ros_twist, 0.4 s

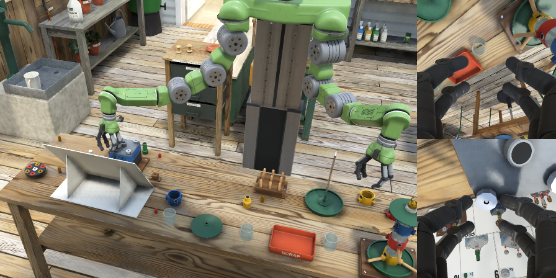R 394 -685 141, 18 -5 -98, 26 97 0, 32, tips 19 -24 147, 18 24 147, -18 23 146, -18 -24 147. L 488 420 311, 17 -12 -98, 58 81 0, 44, tips 18 30 146, 18 -30 147, -18 -29 146, -18 30 147. Base. Camera 1712 160 1270, -78 -22 -58, -28 96 1

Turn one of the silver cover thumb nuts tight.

right_twist: {linear: {x: 0.002, y: 0.009, z: 0.000}, angular: {x: -0.02, y: -0.04, z: 0.60}}
right_gripper: {position: 0.006}
right_thumb: {thumb_x: 0.000, thumb_y: 0.016, thumb_z: 0.000}
right_index: {index_x: 0.000, index_y: -0.015, index_z: 0.000}
right_middle: {middle_x: 0.000, middle_y: -0.014, middle_z: 0.000}
right_ring: {ring_x: 0.000, ring_y: 0.015, ring_z: 0.000}
left_twist: {linear: {x: 0.000, y: 0.000, z: 0.000}, angular: {x: 0.00, y: 0.00, z: 0.00}}
left_gripper: {position: 0.044}
left_thumb: {thumb_x: 0.000, thumb_y: 0.000, thumb_z: 0.000}
left_index: {index_x: 0.000, index_y: 0.000, index_z: 0.000}
left_middle: {middle_x: 0.000, middle_y: 0.000, middle_z: 0.000}
left_ring: {ring_x: 0.000, ring_y: 0.000, ring_z: 0.000}
cmd_vel: {linear: {x: 0.000, y: 0.000}, angular: {z: 0.000}}
